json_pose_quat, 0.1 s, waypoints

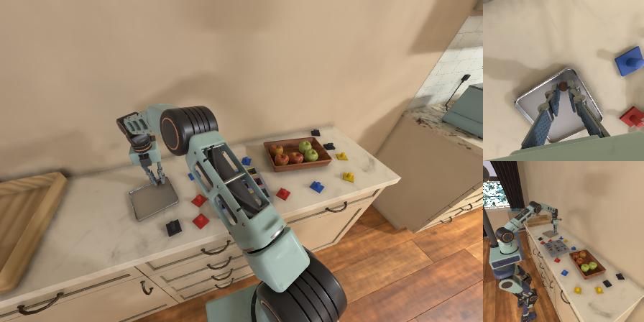R 609 301 39, 0 0 -100, 1 -100 0, 19. Base. Camera 0 110 637, 70 -22 -68, -30 -95 0
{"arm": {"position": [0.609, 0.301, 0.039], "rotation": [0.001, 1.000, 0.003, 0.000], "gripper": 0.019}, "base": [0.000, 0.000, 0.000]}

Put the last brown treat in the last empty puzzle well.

{"arm": {"position": [0.606, 0.297, 0.052], "rotation": [-0.001, 1.000, 0.003, -0.001], "gripper": 0.011}, "base": [0.000, 0.000, -0.001]}
